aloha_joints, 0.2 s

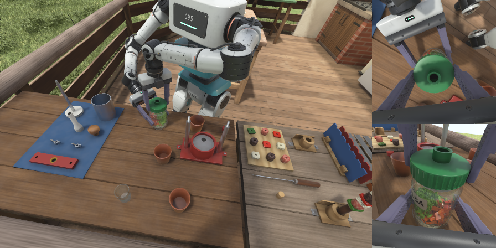R joints 35 31 -64 92 -78 41 -68, 407 79 47, 0 91 -42, 100 0 0, 88. L joints 94 26 -100 107 91 -81 157, 406 72 132, 0 0 -100, -97 22 0, 85. Torso joints 375. Base. Camera 764 568 670, -51 -44 -74, -70 71 6
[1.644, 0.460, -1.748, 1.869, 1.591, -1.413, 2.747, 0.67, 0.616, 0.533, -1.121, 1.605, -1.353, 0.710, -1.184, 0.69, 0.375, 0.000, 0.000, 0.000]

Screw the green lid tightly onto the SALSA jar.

[1.632, 0.459, -1.750, 1.864, 1.580, -1.409, 2.627, 0.55, 0.615, 0.531, -1.120, 1.603, -1.351, 0.710, -1.188, 0.58, 0.375, 0.000, 0.000, 0.000]
